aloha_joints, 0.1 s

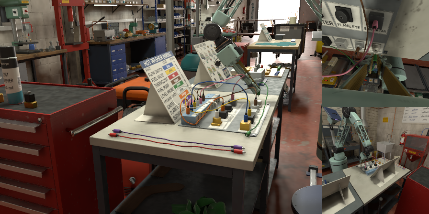R joints 59 33 115 11 70 10, 329 -384 955, -14 60 -79, -97 -23 0, 13. Torso joints 46. Base. Camera 1791 189 1315, -75 -59 -28, -61 79 -3
[1.037, 0.575, 1.999, 0.196, 1.214, 0.173, 0.08, 0.046, 0.000, 0.000, 0.000]

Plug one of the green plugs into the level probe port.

[1.037, 0.583, 2.001, 0.197, 1.207, 0.171, 0.00, 0.046, 0.000, 0.000, 0.000]
